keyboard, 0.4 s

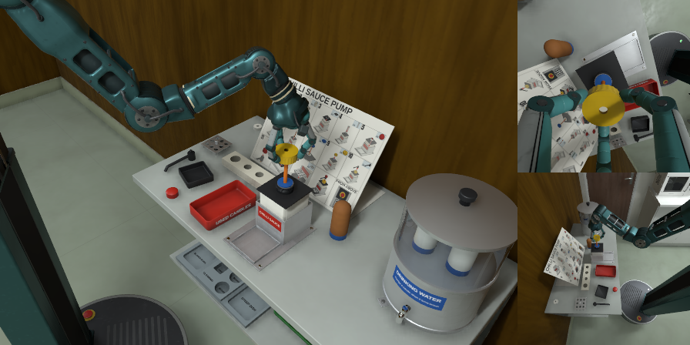R 72 644 889, 0 100 1, -98 0 21, 52, tips 0 -35 152, 29 17 151, -30 17 152. Base. Camera 907, 0 62 78, 100 -1 0

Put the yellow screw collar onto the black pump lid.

> d1 f10 s1 x15
